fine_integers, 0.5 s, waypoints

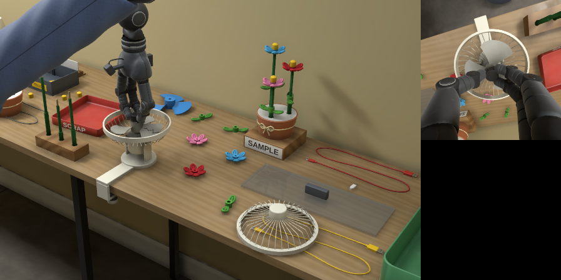R 468 -582 146, 0 0 -100, 74 67 0, 14, tips 0 -20 175, 15 17 177, -15 17 177. Base. Camera -1003 -922 903, 87 9 -49, 11 -99 1
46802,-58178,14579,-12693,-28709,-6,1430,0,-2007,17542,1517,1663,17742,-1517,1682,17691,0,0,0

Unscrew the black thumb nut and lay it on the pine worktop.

46980,-58142,14706,2621,-31320,-91,23,0,1353,15669,1517,-1124,16446,-1517,-722,16590,9,9,1
